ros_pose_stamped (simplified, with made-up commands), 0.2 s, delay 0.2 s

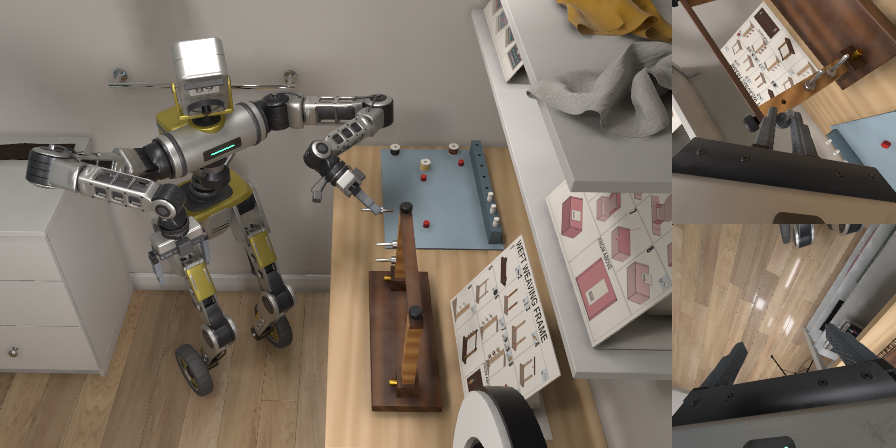R 376 -275 272, 0 0 -100, 0 100 0, 110. L 510 213 282, 84 27 -48, -55 45 -71, 20. Base. Camera 1466 -664 1437, -58 45 -68, 62 79 0
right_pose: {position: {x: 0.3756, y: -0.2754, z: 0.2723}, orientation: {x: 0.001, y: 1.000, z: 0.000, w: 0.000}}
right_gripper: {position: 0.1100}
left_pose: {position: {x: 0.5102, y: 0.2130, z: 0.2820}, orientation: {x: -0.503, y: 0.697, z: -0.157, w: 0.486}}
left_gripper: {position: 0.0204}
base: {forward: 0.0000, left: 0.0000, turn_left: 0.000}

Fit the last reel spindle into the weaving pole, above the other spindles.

right_pose: {position: {x: 0.3757, y: -0.2753, z: 0.2724}, orientation: {x: 0.001, y: 1.000, z: 0.000, w: 0.001}}
left_pose: {position: {x: 0.5292, y: 0.2036, z: 0.2606}, orientation: {x: -0.500, y: 0.699, z: -0.158, w: 0.485}}
left_gripper: {position: 0.0014}
base: {forward: 0.0001, left: 0.0000, turn_left: 0.000}
